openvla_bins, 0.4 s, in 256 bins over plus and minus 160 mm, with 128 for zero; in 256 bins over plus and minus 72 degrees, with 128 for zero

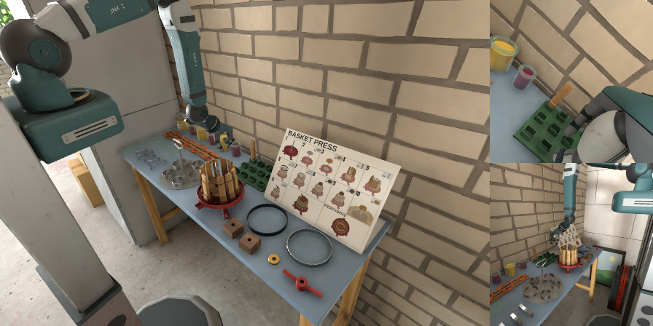R -81 -66 1059, 6 80 59, 70 -46 55, 11, tips 15 28 124, 15 65 126, 6 43 74. Base. Camera 1535, -7 -83 -55

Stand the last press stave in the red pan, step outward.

182 94 194 128 127 131 28 128 128 128 128 128 128 128 128 128 128 128 128
